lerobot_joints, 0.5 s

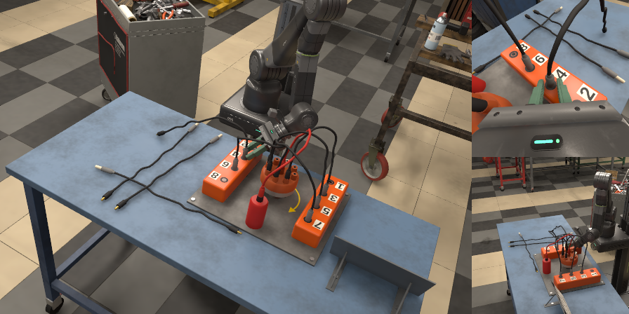R joints -48 44 125 -77 52 165, 418 120 91, 53 -56 -63, -72 -70 2, 25. Torso joints 499. Base. Camera 1569 529 1028, -73 -29 -62, -46 88 14
{"j1.pos": -48.2, "j2.pos": 43.9, "j3.pos": 125.5, "j4.pos": -76.9, "j5.pos": 52.5, "j6.pos": 165.4, "grip.pos": 23, "t1.pos": 499.5, "forward.pos": 0.0, "left.pos": 0.0, "turn_left.pos": 0.0}

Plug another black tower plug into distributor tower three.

{"j1.pos": -60.7, "j2.pos": 30.5, "j3.pos": 123.6, "j4.pos": -54.7, "j5.pos": 58.5, "j6.pos": 136.7, "grip.pos": 30, "t1.pos": 499.6, "forward.pos": 0.0, "left.pos": -0.1, "turn_left.pos": 0.0}
